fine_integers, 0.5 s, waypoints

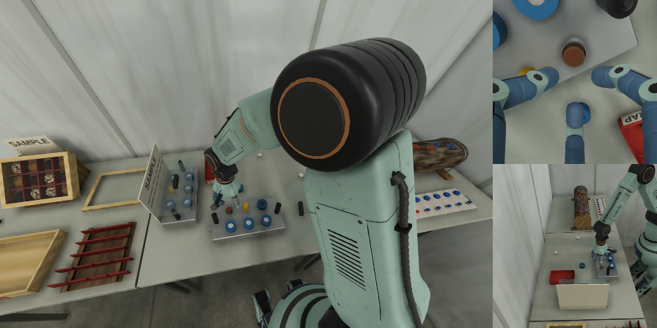R 384 170 925, 0 0 -100, 90 44 0, 35, tips 0 -25 146, 22 13 146, -22 13 146. Base. Camera 47 191 1519, 63 -17 -75, -25 -97 0
38371,17038,92456,16537,26667,-39,3492,0,-2500,14646,2234,1274,14610,-2225,1278,14630,0,0,0

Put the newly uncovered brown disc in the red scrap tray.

37098,17748,92619,16833,26604,-74,2121,0,-2141,14535,1778,1019,14451,-1764,1023,14471,-8,10,4
